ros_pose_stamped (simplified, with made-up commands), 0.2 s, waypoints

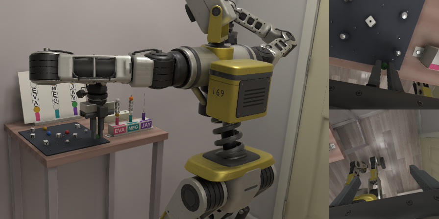R 278 -275 271, 0 0 -100, 0 -100 0, 110. L 325 264 29, 0 0 -100, 4 -100 0, 14. Base. Camera -796 860 501, 75 -60 -28, -61 -79 6
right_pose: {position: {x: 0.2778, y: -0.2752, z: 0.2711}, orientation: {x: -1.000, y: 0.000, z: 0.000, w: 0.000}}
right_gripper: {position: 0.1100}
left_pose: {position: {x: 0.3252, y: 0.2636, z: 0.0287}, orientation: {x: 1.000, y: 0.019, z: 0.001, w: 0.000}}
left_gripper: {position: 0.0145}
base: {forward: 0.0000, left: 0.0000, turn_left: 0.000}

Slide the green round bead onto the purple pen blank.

right_pose: {position: {x: 0.2777, y: -0.2753, z: 0.2711}, orientation: {x: -1.000, y: 0.000, z: 0.000, w: 0.000}}
left_pose: {position: {x: 0.3281, y: 0.2507, z: 0.0703}, orientation: {x: 1.000, y: 0.019, z: 0.001, w: 0.000}}
left_gripper: {position: 0.0004}
